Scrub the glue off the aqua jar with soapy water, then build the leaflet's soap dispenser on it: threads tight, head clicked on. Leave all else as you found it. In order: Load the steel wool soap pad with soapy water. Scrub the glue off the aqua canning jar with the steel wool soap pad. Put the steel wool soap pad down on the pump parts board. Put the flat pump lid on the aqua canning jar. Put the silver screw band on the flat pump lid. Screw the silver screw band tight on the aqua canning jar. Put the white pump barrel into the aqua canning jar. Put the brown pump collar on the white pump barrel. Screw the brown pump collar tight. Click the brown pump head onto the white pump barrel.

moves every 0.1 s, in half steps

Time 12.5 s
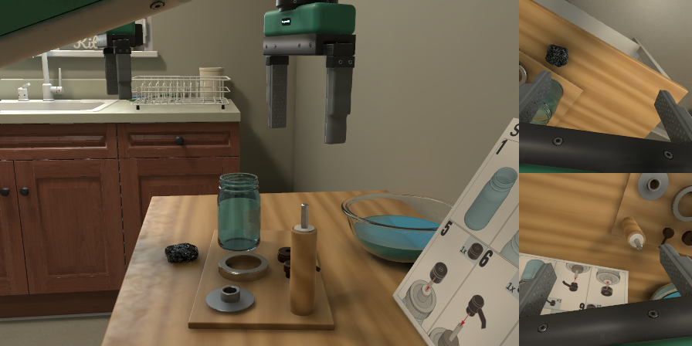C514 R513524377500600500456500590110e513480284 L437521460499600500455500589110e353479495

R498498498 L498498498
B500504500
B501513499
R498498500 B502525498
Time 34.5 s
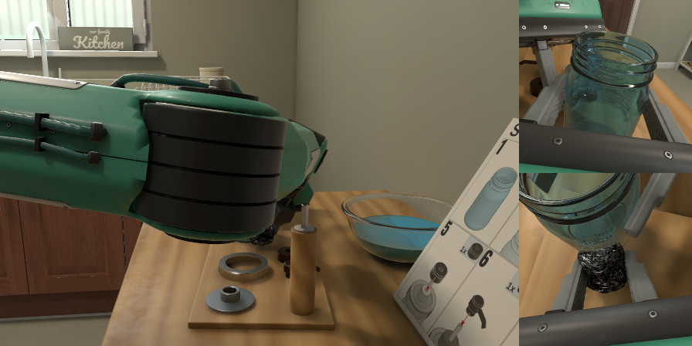C514 R501580448476581554591501541038e491520330 L495568457477512403403499523076e414557514

R494482502e502486506
R494532504502502500500
R496512504
R496464502500502500500
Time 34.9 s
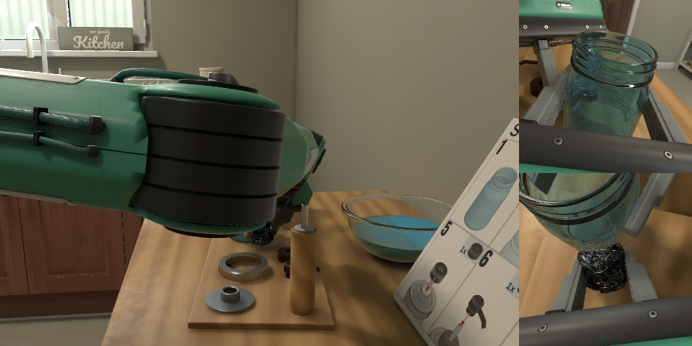C514 R501580448477581554592500540038e491519330 L495568457477512403403499523076e414557514

R494482502
R494532502
R494514502
R496462502500502500500
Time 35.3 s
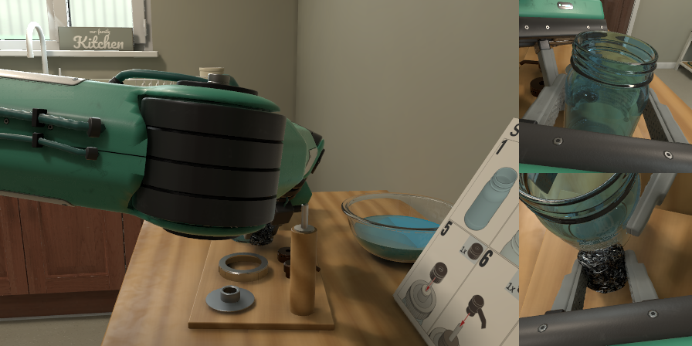C514 R501580448477581554592500539038e491520329 L495568457477512403403499523076e414557514

R496482502
R494532504502502500500
R496514502
R496464502500502500500
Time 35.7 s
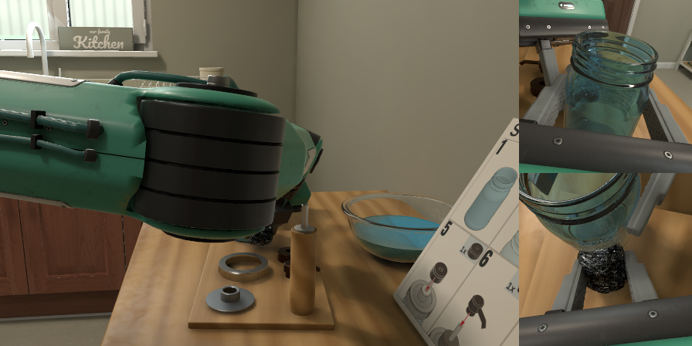C514 R501580448478581555593500538038e491520329 L495568457477512403403499523076e414557514

R494482502
R494532504500502500500e501512510
R496512502
R496462500
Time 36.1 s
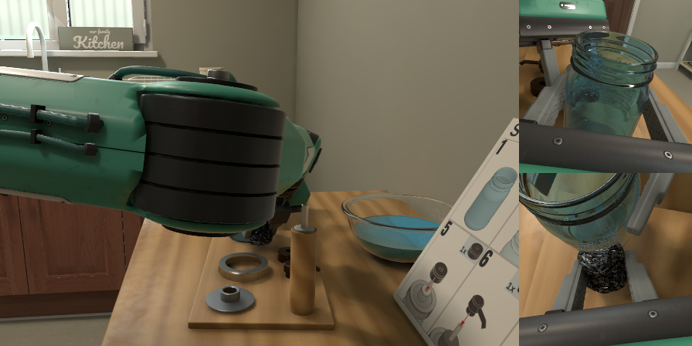C514 R501580448478581555593500536038e491519329 L495568457477512403403499523076e414557514

R494482502
R494536504502502500500
R496546502
R498520502
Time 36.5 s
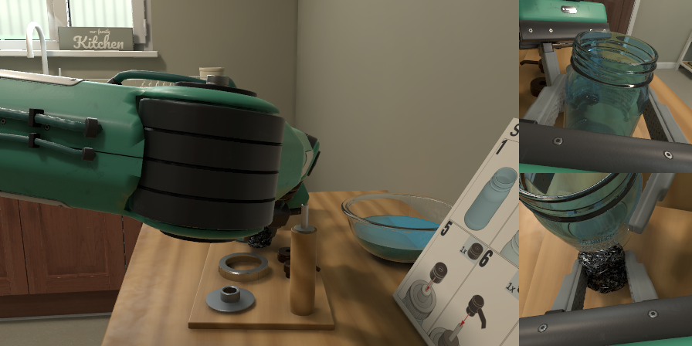C514 R500582448479580556594500535038e491521329 L495568457477512403403499523076e414557514

hold
hold
R488464501498520500500
R482440501498538500500
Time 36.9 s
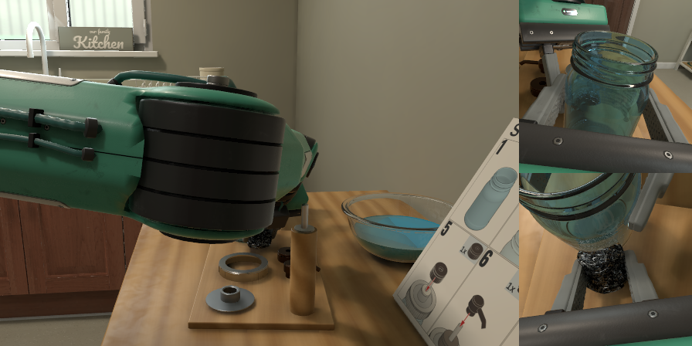C514 R500580448482581556595501530038e491518328 L495568457477512403403499523076e414557514

R478480502500544498500
R478534504502544500500
R478508504502546500500
R480462504500546500500e502464506
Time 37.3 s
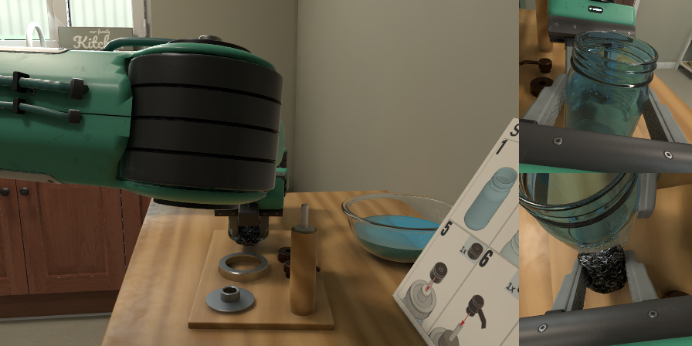C514 R496580447502581559600500497038e491513325 L495568457477512403403499523076e414557514

R478486506500544500500e503484518 Le506498494
R481532510502544500500
R483510509500546500500
R483460509500546500500
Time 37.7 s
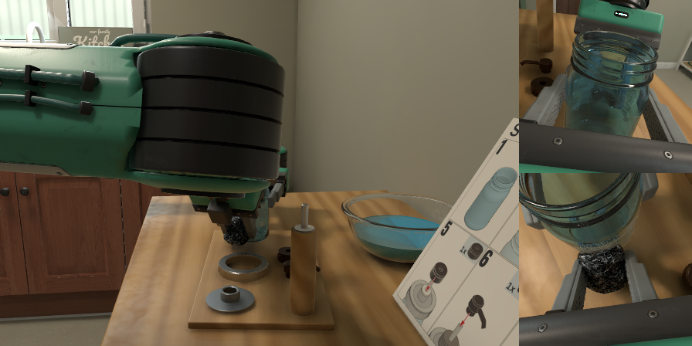C514 R492580448521581554593501464038e492513329 L495568457477512403403499523076e414557514

R483488511500546498500
R485534513502546498500
R487506515502544500500e505518560
R489462513500542500500
